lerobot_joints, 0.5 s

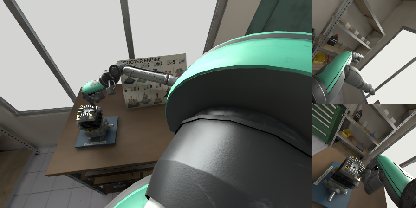R joints 25 52 -29 96 78 -47 -29, 524 -225 198, 20 17 -97, 70 67 26, 0, tips 21 44 80, 18 46 124, 6 44 75, -10 40 66, -22 39 60. L joints -1 24 51 130 78 -65 55, 398 389 520, 63 -77 -9, -78 -61 -14, 96, tips 15 12 123, 21 -106 124, 4 -106 125, -13 -107 122, -28 -104 102. Torso joints 444. Base. Head -54 48. Camera 43 -63 643, 39 -55 -74, -81 -58 0
{"right_j1.pos": 24.7, "right_j2.pos": 51.9, "right_j3.pos": -28.7, "right_j4.pos": 96.3, "right_j5.pos": 78.3, "right_j6.pos": -47.0, "right_j7.pos": -29.4, "right_grip.pos": 0, "right_thumb_x.pos": 21.0, "right_thumb_y.pos": 44.0, "right_thumb_z.pos": 80.4, "right_index_x.pos": 17.5, "right_index_y.pos": 45.7, "right_index_z.pos": 123.8, "right_middle_x.pos": 6.0, "right_middle_y.pos": 43.6, "right_middle_z.pos": 74.6, "right_ring_x.pos": -10.2, "right_ring_y.pos": 39.8, "right_ring_z.pos": 66.3, "right_little_x.pos": -22.0, "right_little_y.pos": 38.9, "right_little_z.pos": 60.0, "left_j1.pos": -0.8, "left_j2.pos": 24.3, "left_j3.pos": 50.9, "left_j4.pos": 130.0, "left_j5.pos": 78.0, "left_j6.pos": -65.2, "left_j7.pos": 54.6, "left_grip.pos": 100, "left_thumb_x.pos": 15.0, "left_thumb_y.pos": 12.0, "left_thumb_z.pos": 123.1, "left_index_x.pos": 21.1, "left_index_y.pos": -105.6, "left_index_z.pos": 124.2, "left_middle_x.pos": 4.0, "left_middle_y.pos": -106.2, "left_middle_z.pos": 125.3, "left_ring_x.pos": -12.6, "left_ring_y.pos": -106.9, "left_ring_z.pos": 121.5, "left_little_x.pos": -28.1, "left_little_y.pos": -104.4, "left_little_z.pos": 102.2, "t1.pos": 444.2, "forward.pos": 0.0, "left.pos": 0.0, "turn_left.pos": 0.0, "pan.pos": -54.3, "tilt.pos": 47.5}

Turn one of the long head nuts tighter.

{"right_j1.pos": 14.6, "right_j2.pos": 45.4, "right_j3.pos": -25.4, "right_j4.pos": 109.3, "right_j5.pos": 26.3, "right_j6.pos": -52.6, "right_j7.pos": 28.1, "right_grip.pos": 1, "right_thumb_x.pos": 21.3, "right_thumb_y.pos": 44.7, "right_thumb_z.pos": 80.4, "right_index_x.pos": 16.5, "right_index_y.pos": 48.8, "right_index_z.pos": 124.8, "right_middle_x.pos": 5.9, "right_middle_y.pos": 43.3, "right_middle_z.pos": 74.9, "right_ring_x.pos": -10.2, "right_ring_y.pos": 39.9, "right_ring_z.pos": 66.5, "right_little_x.pos": -22.1, "right_little_y.pos": 39.1, "right_little_z.pos": 59.8, "left_j1.pos": -0.5, "left_j2.pos": 24.7, "left_j3.pos": 50.3, "left_j4.pos": 129.7, "left_j5.pos": 77.4, "left_j6.pos": -64.9, "left_j7.pos": 54.9, "left_grip.pos": 100, "left_thumb_x.pos": 15.0, "left_thumb_y.pos": 11.9, "left_thumb_z.pos": 123.1, "left_index_x.pos": 21.1, "left_index_y.pos": -105.6, "left_index_z.pos": 124.2, "left_middle_x.pos": 4.0, "left_middle_y.pos": -106.2, "left_middle_z.pos": 125.3, "left_ring_x.pos": -12.6, "left_ring_y.pos": -106.9, "left_ring_z.pos": 121.5, "left_little_x.pos": -28.1, "left_little_y.pos": -104.4, "left_little_z.pos": 102.2, "t1.pos": 443.6, "forward.pos": 0.1, "left.pos": 0.0, "turn_left.pos": 0.0, "pan.pos": -54.3, "tilt.pos": 47.5}
